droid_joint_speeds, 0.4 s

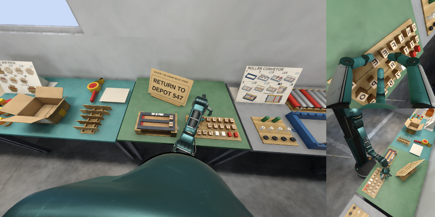R joints 9 28 88 3 -80 120, 594 -151 885, 11 -53 -84, -77 -58 27, 40, tips 0 -28 152, 24 14 152, -25 14 152. Torso joints 668. Base. Camera 101 20 1554, 57 16 -81, 27 -96 0

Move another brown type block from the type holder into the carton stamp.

[0.03, -0.05, -0.06, 0.04, 0.11, -0.07, 0.73, 0.000, 0.000, 0.000, 0.000, 0.000, 0.000, 0.000, 0.000, 0.000, 0.000, 0.000, 0.000, 0.000]
